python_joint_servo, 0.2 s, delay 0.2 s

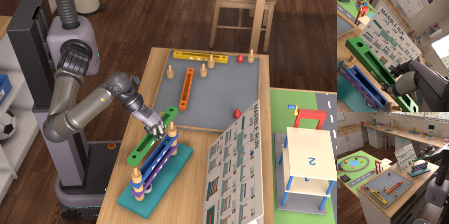R joints 147 104 73 108 -111 -98 26, 368 -481 1057, 0 0 -100, 87 -49 0, 25, tips 14 21 106, 18 58 106, 3 58 107, -9 34 56. Torso joints 711. Base. Camera 435 -1287 1961, -2 70 -71, 100 -1 -3
arm.servo_j([2.571, 1.822, 1.269, 1.888, -1.939, -1.717, 0.461])
arm.gripper.move(0.025)
arm.move_thumb(0.014, 0.021, 0.106)
arm.move_index(0.018, 0.058, 0.106)
arm.move_middle(0.003, 0.058, 0.107)
arm.move_ring(-0.009, 0.034, 0.056)
torso.move(0.711)
base.move(0.000, 0.000, 0.000)

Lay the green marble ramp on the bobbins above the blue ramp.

arm.servo_j([2.562, 1.848, 1.265, 1.903, -1.955, -1.707, 0.461])
arm.gripper.move(0.010)
arm.move_thumb(0.014, 0.040, 0.100)
arm.move_index(0.018, 0.049, 0.104)
arm.move_middle(0.003, 0.050, 0.104)
